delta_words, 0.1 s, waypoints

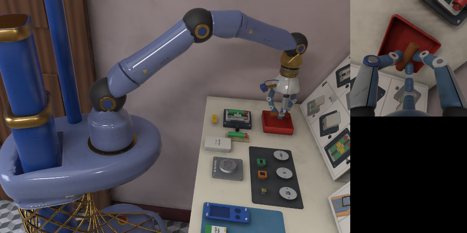R 380 625 1001, 0 100 1, 15 -1 99, 19, tips 0 -20 147, 13 9 147, -13 9 147. Base. Camera 681, 1 54 84, 100 -2 0

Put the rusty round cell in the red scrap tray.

R right 1 down 25 near 1 tipaway 0 close 15t500512495i499492498m502492497 B500500500
